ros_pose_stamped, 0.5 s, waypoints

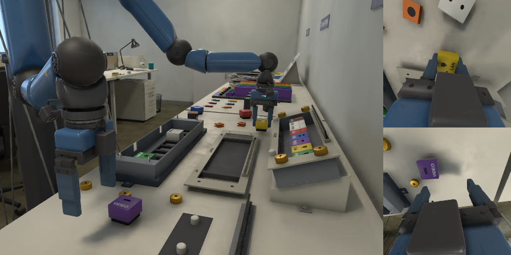R 370 -410 867, 0 0 -100, 0 -100 0, 94. L 621 295 838, 0 0 -100, 100 5 0, 44. Base. Camera 664 -804 1118, -27 92 -27, 96 28 2
right_pose: {position: {x: 0.3704, y: -0.4100, z: 0.8672}, orientation: {x: 1.000, y: 0.000, z: 0.000, w: 0.000}}
right_gripper: {position: 0.0940}
left_pose: {position: {x: 0.6206, y: 0.2954, z: 0.8381}, orientation: {x: -0.690, y: -0.724, z: 0.001, w: 0.001}}
left_gripper: {position: 0.0436}
base: {forward: 0.0000, left: 0.0000, turn_left: 0.000}

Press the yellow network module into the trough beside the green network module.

right_pose: {position: {x: 0.3700, y: -0.4102, z: 0.8673}, orientation: {x: 1.000, y: 0.000, z: 0.001, w: 0.000}}
left_pose: {position: {x: 0.5819, y: 0.2360, z: 0.8875}, orientation: {x: -0.835, y: -0.550, z: 0.000, w: -0.001}}
left_gripper: {position: 0.0336}
base: {forward: 0.0000, left: 0.0001, turn_left: 0.000}
